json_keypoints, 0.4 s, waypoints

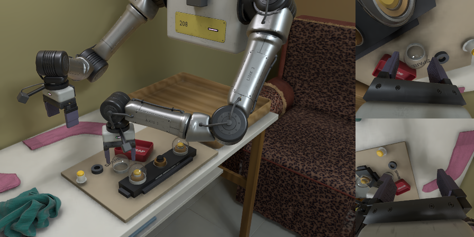R 525 -184 182, 0 0 -100, 0 -100 0, 94. L 440 -25 65, 0 0 -100, 79 -62 0, 67. Base. Camera 990 679 683, -67 -57 -48, -65 76 1
{"right": {"points": [525.2, -183.6, 302.3, 525.2, -126.7, 182.3, 525.3, -240.7, 182.3]}, "left": {"points": [440.2, -24.5, 184.7, 473.9, -51.5, 64.7, 405.8, 1.9, 64.7]}, "base": [0.0, 0.0, 0.000]}

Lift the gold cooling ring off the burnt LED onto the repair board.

{"right": {"points": [525.3, -183.6, 302.3, 525.4, -126.7, 182.3, 525.4, -240.7, 182.4]}, "left": {"points": [411.0, 16.3, 232.3, 442.4, -0.8, 112.3, 379.4, 33.1, 112.3]}}
